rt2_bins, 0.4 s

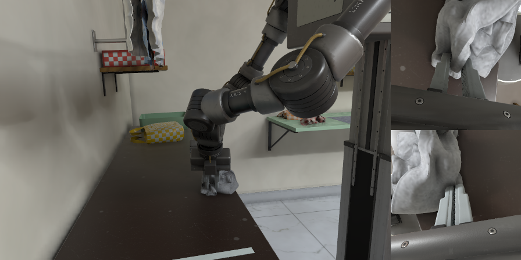R 441 -111 824, 11 52 -85, 98 -20 0, 2. L 446 -12 832, -9 -36 -93, -97 24 0, 18. Base. Camera 605 752 1162, -15 -97 -20, -99 16 -4

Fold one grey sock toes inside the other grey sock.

0 128 128 128 128 128 128 248 128 128 128 128 128 128 228 128 128 128
